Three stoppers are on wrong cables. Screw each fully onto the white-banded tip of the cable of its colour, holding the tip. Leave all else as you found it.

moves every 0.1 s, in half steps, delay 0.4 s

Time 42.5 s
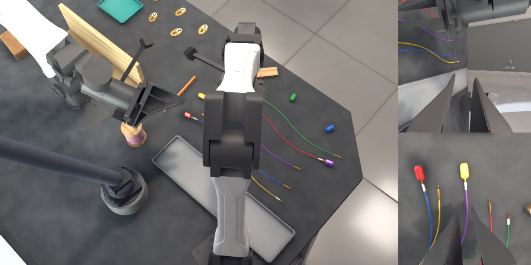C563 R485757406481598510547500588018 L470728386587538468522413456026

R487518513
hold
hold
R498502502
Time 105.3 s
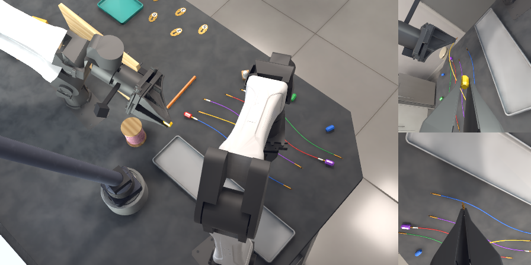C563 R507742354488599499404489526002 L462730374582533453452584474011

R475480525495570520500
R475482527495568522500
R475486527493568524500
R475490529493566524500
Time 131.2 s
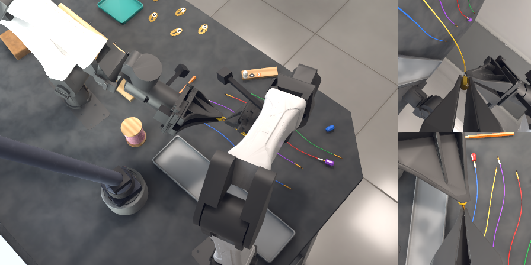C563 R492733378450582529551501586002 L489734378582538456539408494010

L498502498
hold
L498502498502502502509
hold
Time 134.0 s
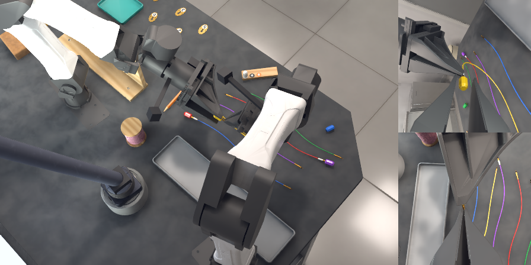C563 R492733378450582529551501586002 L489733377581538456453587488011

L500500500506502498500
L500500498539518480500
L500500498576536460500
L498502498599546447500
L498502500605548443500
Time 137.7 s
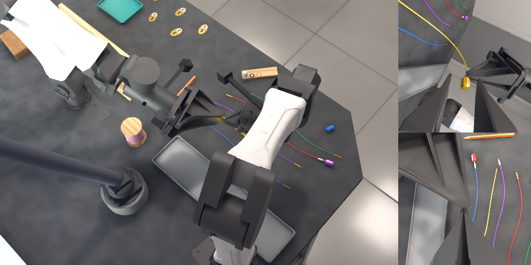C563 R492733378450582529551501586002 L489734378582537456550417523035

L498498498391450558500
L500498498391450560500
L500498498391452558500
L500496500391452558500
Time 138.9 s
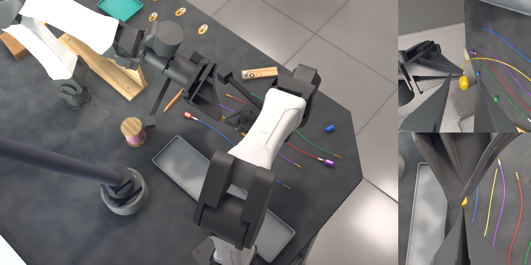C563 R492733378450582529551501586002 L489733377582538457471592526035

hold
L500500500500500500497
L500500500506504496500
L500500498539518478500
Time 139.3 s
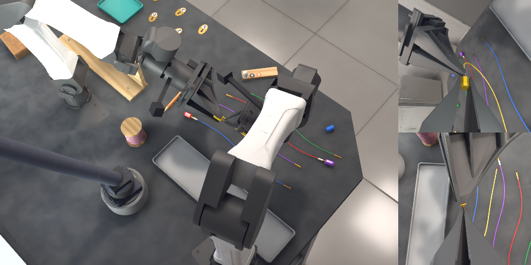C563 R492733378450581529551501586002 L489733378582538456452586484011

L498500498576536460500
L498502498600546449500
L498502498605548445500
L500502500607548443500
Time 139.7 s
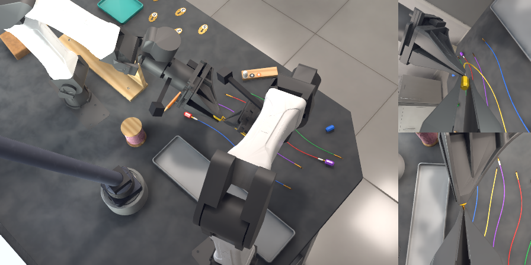C563 R492733377450582529551501586002 L489733377582537456459591500010

L500502500607548443500
L500502500607550443500
L500502502607548445500
L498502502607548445500
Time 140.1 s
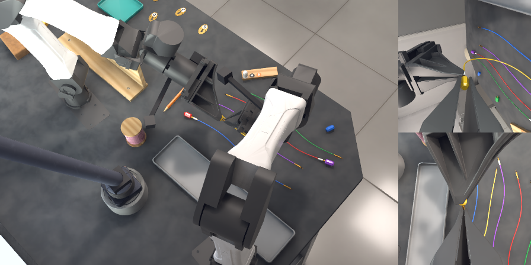C563 R492733378450582529551501586002 L489733377582537456496580560010

L498502502607548443500
L498502502609550442500
L500502502609550442500
L500502502609550444500
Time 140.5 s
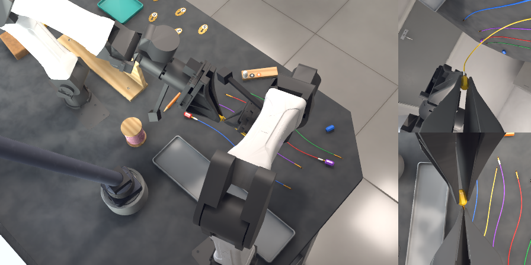C563 R492733377450582529551501586002 L489734377582537456541516590010

L500502500609550444500
L500502500609550442500
L500502500609550442500
L500500500609550442500
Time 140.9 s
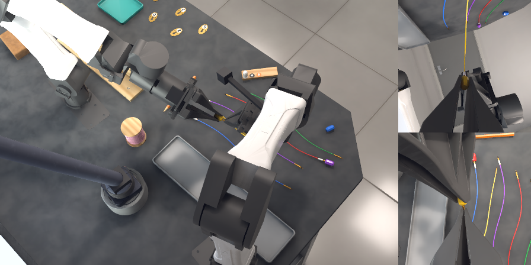C563 R492733378450582529551501586002 L489734378582537456557441557010

L500500500601548447500
L500500500570534462500
L498500498533516482500
L498502498
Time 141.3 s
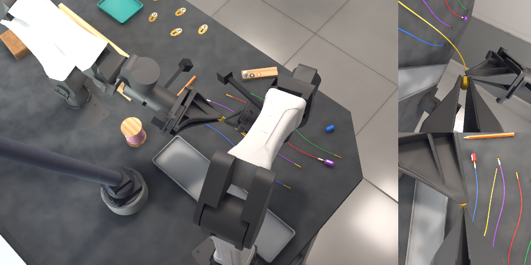C563 R492733378450582529551501586002 L490734378582537456534407485010

hold
L500502500502502500509
hold
hold
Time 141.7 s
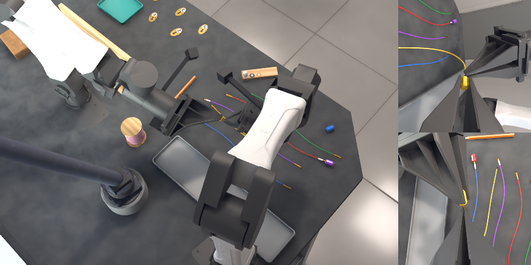C563 R492733378450581529551501586002 L489733378582537456514413453010

hold
L500502498494498504516
L500504498461482522500
L500504500424464542500
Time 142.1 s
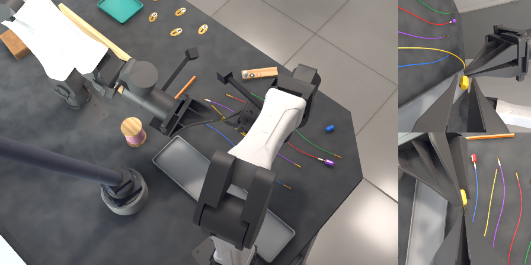C563 R492733378450581529551501586002 L490733378582537456514413453019

L498502500401454553500
L496502498395452557500
L496502498393452557500
L498500498393450557500
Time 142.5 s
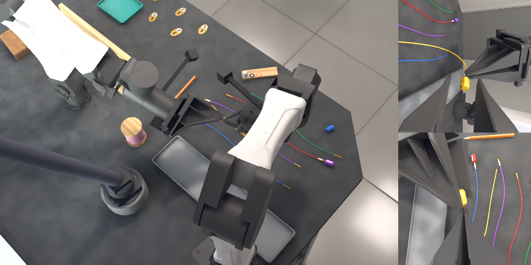C563 R492733378450581529551501586002 L490734378582537456529407476035

L498500498391450558500
L498498498391450558500
L498498498391452560500
L500498498391452560500
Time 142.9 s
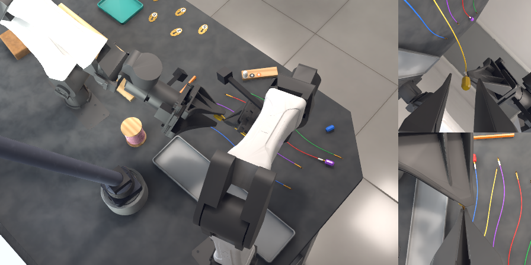C563 R492733378450581529551501586002 L489734378582537456556433549035

L498500498391452560500
L498500500391450560500
L500498498391450558500
L502498498391450558500
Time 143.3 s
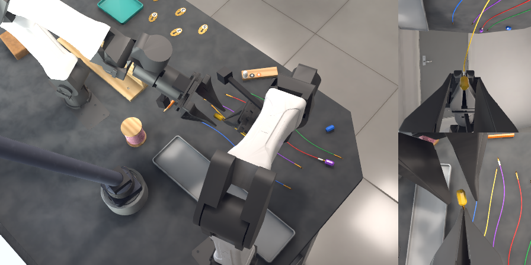C563 R492733378450581529551501586002 L489733377582537456545506589035

L502498500391452556500
L502496500389452558500
L502496500391452558500
L502496500399454553474
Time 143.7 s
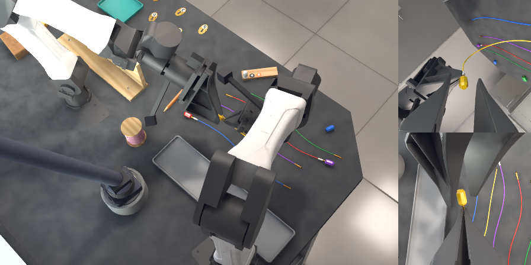C563 R492733378450581529551501586002 L489733377582538457495580560035

L502498500432468535500
L502498502467486516500
hold
L500500498498500500497
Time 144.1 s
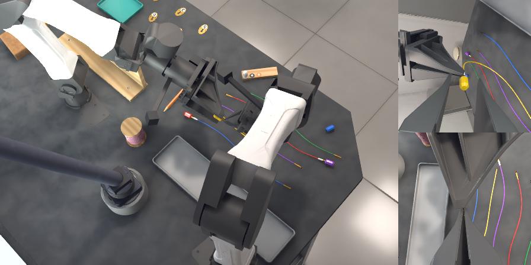C563 R492733378450581529551501586002 L489733377582538456454589492017

hold
L500498500506502496500
L500498500539518478500
L500500498576534458500
L498502496599546447500
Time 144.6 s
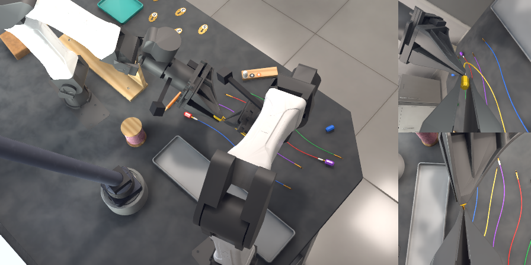C563 R492733378450582529551501586002 L490733377581538456451586484010

L500502500607548443500
L498502500609550442500
L498502500611550442500
L498502500609548442500
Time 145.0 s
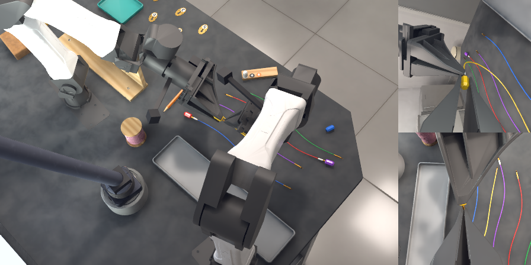C563 R492733377450582529551501586002 L489733377582537456478591535010

L498504500609548444500
L498504502609548444500
L498504502609548444500
L498504502609550444500
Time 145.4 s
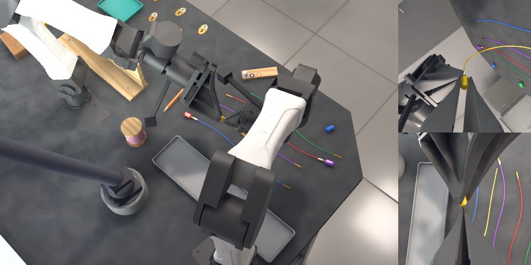C563 R492733377450582529551501586002 L489733377582536456526544586010

L498504500609550444500
L498502500609550444500
L498502502609550442500
L498502502609550442500
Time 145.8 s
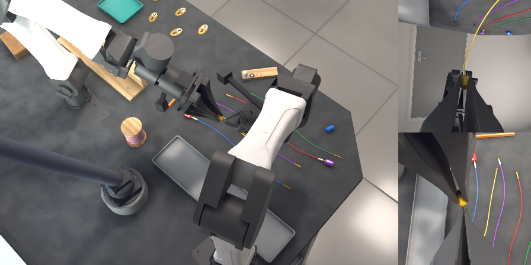C563 R492733377450582529551501586002 L489734377582537456554476581010

L500502502609550442500
L500502502607548445500
L500502500601546447500
L500502500568530465500
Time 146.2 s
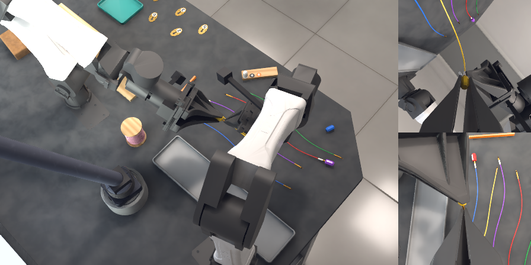C563 R492733377450582529551501586002 L489734378582537456549416522010

L498502498533516482500
hold
hold
L500502498502502502509
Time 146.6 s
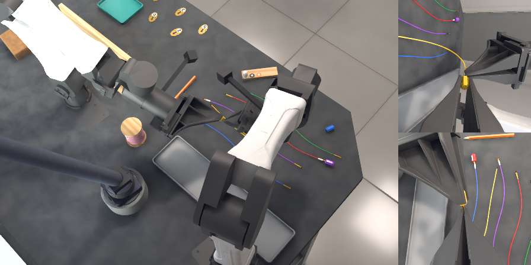C563 R492733378450582529551501586002 L490734378582537457515412455010

hold
L500502498494498504517
L500502498461484520500
L500502500424466540500
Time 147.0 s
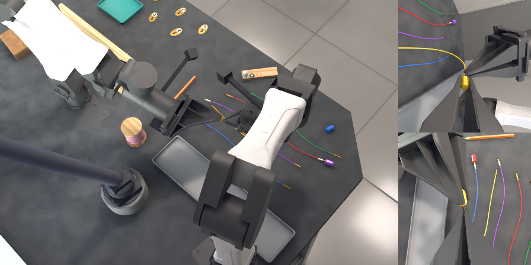C563 R492733378450581529551501586002 L490734378582537456514413453019

L498500500401454553500
L496502498395452557500
L496502498393452557500
L498500496393452557500
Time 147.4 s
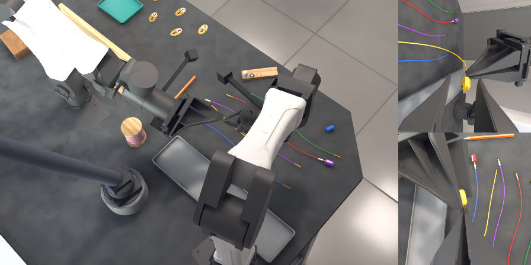C563 R492733378450581529551501586002 L490734378582537456529407476036

L500500498391450560500
L498498498391450560500
L498500498391450560500
L498500498391452558500
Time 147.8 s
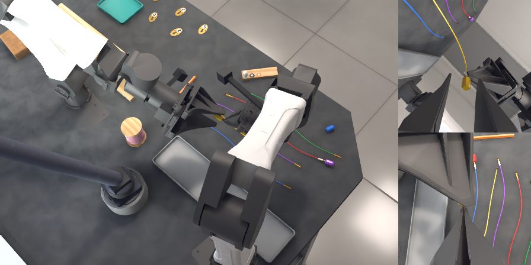C563 R492733378450581529551501586002 L489734378582537456556433549036

L500500498391452558500
L500498498391452558500
L502496500391450558500
L502496500393452555500
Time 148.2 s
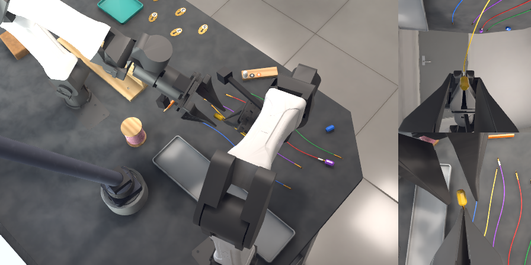C563 R492733378450581529551501586002 L489734377582537457545506589036

L502496500391452556500
L502496500391452556500
L502496500391450558500
L502496500397454553473
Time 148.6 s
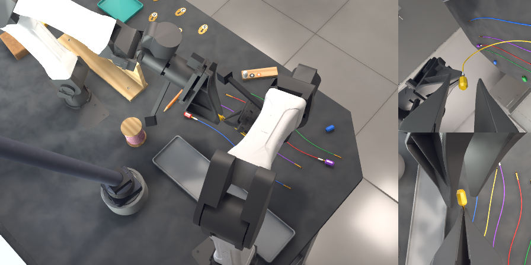C563 R492733378450581529551501586002 L489734377582537457495580560036

L500498500430470536500
L500498500
hold
L500500498498500500497
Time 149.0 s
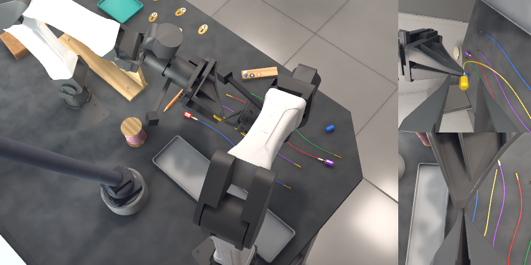C563 R492733378450581529551501586002 L490733377582538457458591499029

hold
L500500500504502498500
L498500498537518480500
L498500496576536460500
L498502498601546447500
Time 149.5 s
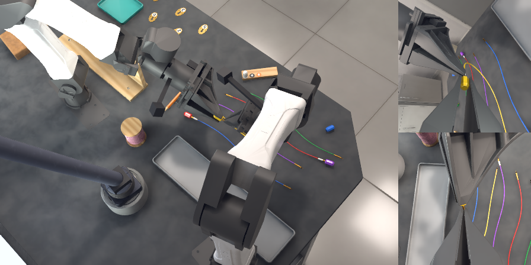C563 R492733378450581529551501586002 L490733377582537457452586484010

L498504500607548445500
L498504500609548444500
L498504500609550444500
L498504502609550444500
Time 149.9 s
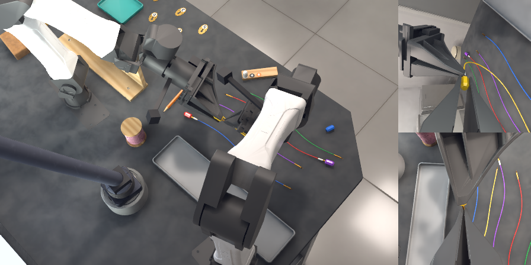C563 R492733378450582529551500586002 L489733377582537456478591535010

L498504502609550444500
L498504502609548442500
L498504502609548444500
L498504502609548444500
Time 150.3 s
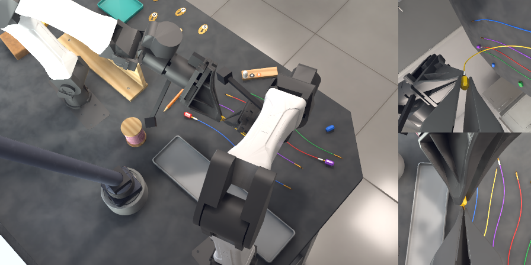C563 R492733378450582529551500586002 L489733377582537456520553582010

L498504502611550444500
L498504502609550442500
L498504502609550442500
L498504502609548444500
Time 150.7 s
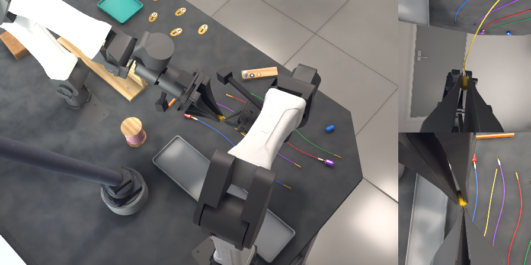C563 R492733378450582529551500586002 L489734377582537457555467576010

L498502502609548444500
L500502502609548444500
L500502502603546447500
L500502500570530464500
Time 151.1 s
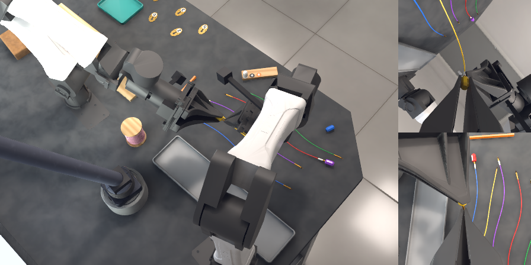C563 R492733378450581529551500586002 L489734378582536456549416523010

L498504498533514484500
hold
hold
L500504500500502502509
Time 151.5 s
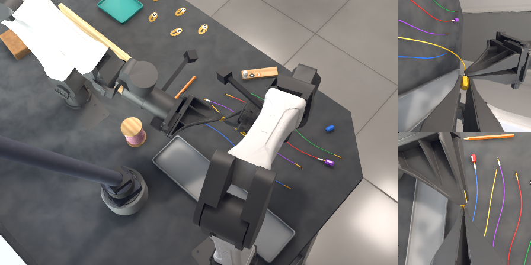C563 R492733378450581529551500586002 L490733378582537457516411456010

hold
hold
hold
hold
hold
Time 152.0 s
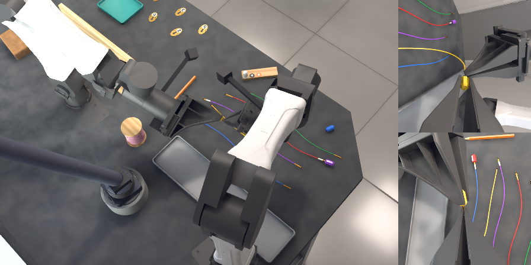C563 R492733378450581529551500586002 L490733378582537456514413453010

L498504500496498504516
L498504498463484522500
L500504500424466542500
L500500498401454553500
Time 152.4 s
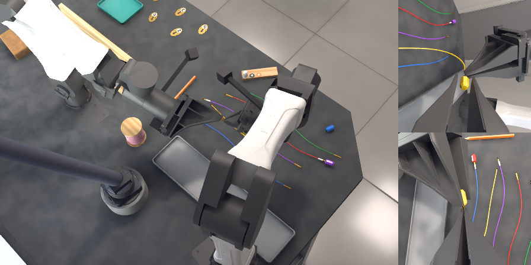C563 R492733378450581529551500586002 L490733378582537456514413453019

L498502498393450557500
L498500498393450557500
L498500496391450558500
L498500498391452558500
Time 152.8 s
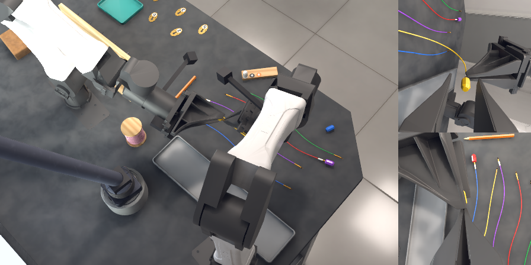C563 R492733378450581529551500586002 L490734378582537456543410503035

L498500498391452558500
L498498498391452558500
L498498498391450558500
L498498498391450560500
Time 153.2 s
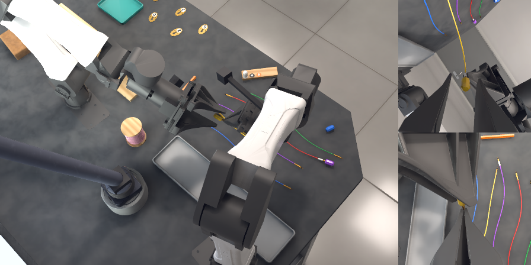C563 R492733378450581529551500586002 L490734378582537456557457571035

L500498498391452560500
L500498498391452558500
L500498500391452558500
L500498500389450558500
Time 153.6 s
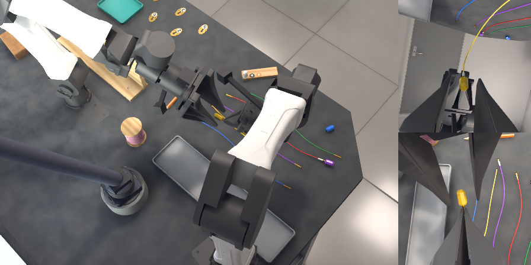C563 R492733378450581529551500586002 L489734377582537457531535589035

L500496500391450558500
L502496500391450556500
L502496500396454551474
L502498500430470536500
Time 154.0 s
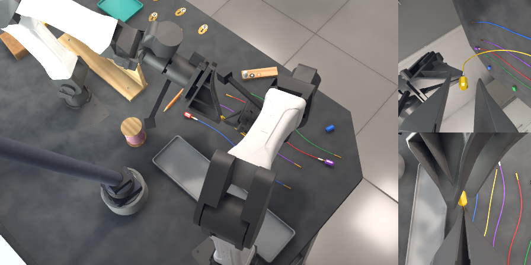C563 R492733378450581529551500586002 L489733377582538457483588544035

L500498500467486516500
L500500500490498504497
L500500500498500500500
L500500498500500500497
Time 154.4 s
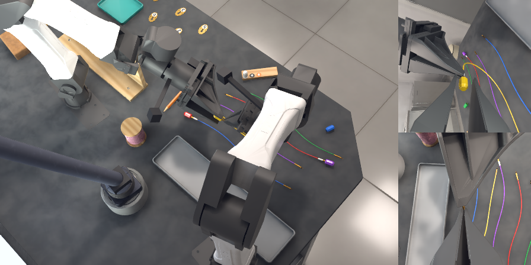C563 R492733378450581529551500586002 L490733377582537457453587485011

L500500500506502498500
L500500500539518480500
L500502498576534460500
L500502498601546447500
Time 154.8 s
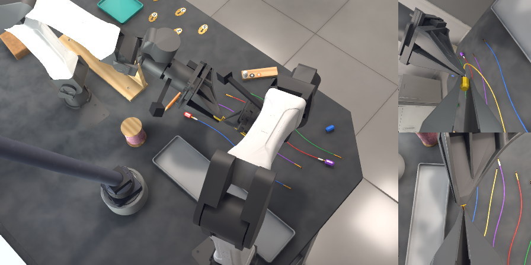C563 R492733378450581529551500586002 L489733377582537456452586484011

L500502502607548443500
L500500502609548442500
L500502502609548442500
L500502502611548442500
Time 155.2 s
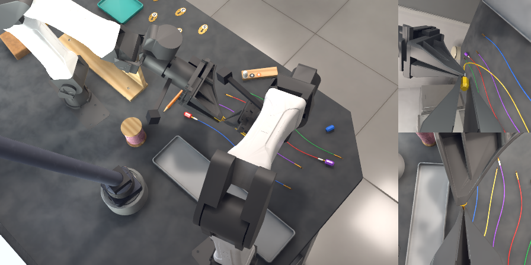C563 R492733378450582529551500586002 L489733377582537456472592527011

L500502502609548442500
L500502502609548442500
L500502502609548444500
L500500502609548444500
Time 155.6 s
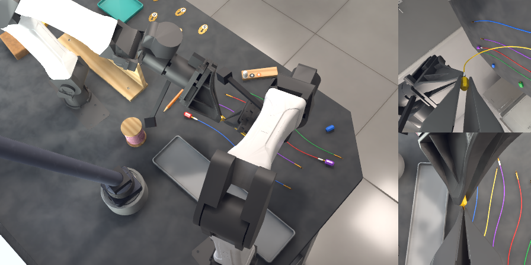C563 R492733378450582529551500586002 L489734377582537456521552583010

L500500502609550444500
L500498502607550443500
L500498500607550443500
L500498500609550442500
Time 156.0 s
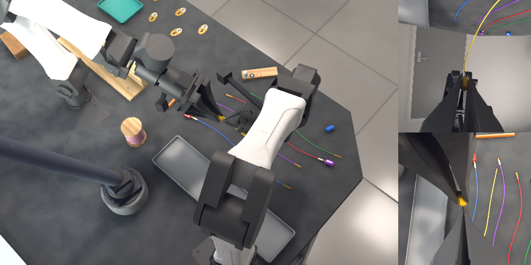C563 R492733378450582529551500586002 L489734377582537457553476581010

L500498500609550442500
L502498500607550443500
L502500500601546447500
L500500496570532462500
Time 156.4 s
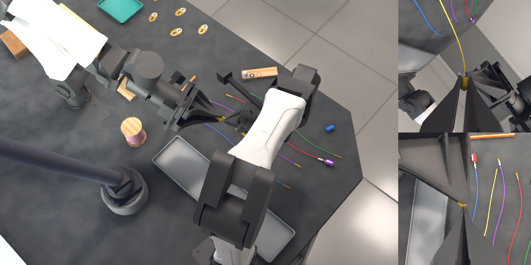C563 R492733378450582529551500586002 L490734378582537457550416522010

hold
L500500498510506496500
hold
hold
